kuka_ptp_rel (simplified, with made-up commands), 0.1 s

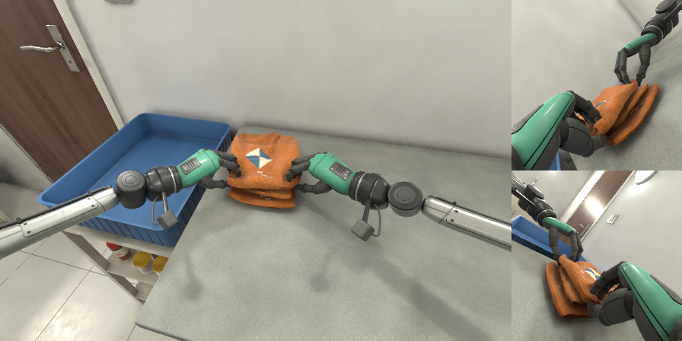R joints 63 62 -73 110 119 -4 -53, 564 -80 847, 40 50 -77, 49 59 64, 11, tips 15 34 124, 21 61 125, 4 60 125, -13 55 122, -28 58 109. L joints 56 57 -65 103 134 -10 -73, 582 78 838, 40 -52 -75, -45 60 -66, 18, tips 14 -31 125, 21 -63 126, 4 -64 125, -13 -58 122, -28 -60 110. Torso joints 189. Base. Head 2 32. Camera 190 3 1238, 72 3 -69, 3 -100 -1

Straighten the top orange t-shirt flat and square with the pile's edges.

R: GRIP(10.1)
R: SET_thumb({thumb_x 0.1, thumb_y 1.2, thumb_z 0.2})
L: PTP_REL {A1 0.09, A2 0.15, A3 0.00, A4 0.10, A5 -0.01, A6 -0.05, A7 0.13}
L: GRIP(31.6)
L: SET_thumb({thumb_x 0.9, thumb_y 1.9, thumb_z 0.1})
L: SET_index({index_x 0.0, index_y -1.4, index_z 0.0})
L: SET_middle({middle_x 0.0, middle_y -1.5, middle_z -0.5})
L: SET_ring({ring_x 0.0, ring_y -2.9, ring_z 0.2})
L: SET_little({little_x 1.0, little_y 0.5, little_z 0.0})
